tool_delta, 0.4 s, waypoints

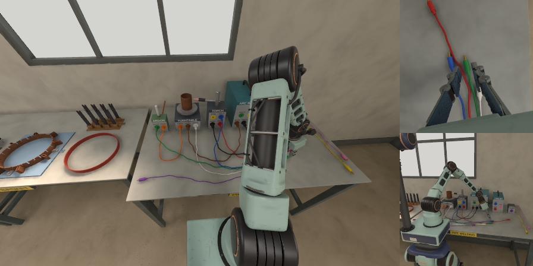R 510 623 452, 39 91 13, 31 0 -95, 26. Base. Head -4 46. Camera 1482, 0 72 70, 100 0 0

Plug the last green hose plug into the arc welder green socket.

R504501504500501501500 B500500500 E501500
